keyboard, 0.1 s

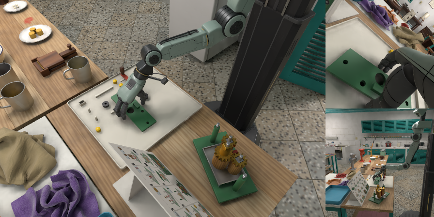R -136 798 622, -5 100 6, -75 0 -66, 94, tips 19 -1 148, 31 112 150, 8 113 149, -13 49 79. Base. Camera 823, 0 79 61, 100 0 0

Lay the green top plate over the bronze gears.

> x6 thumb 0 3 0 index 0 -3 0 middle 0 -3 0
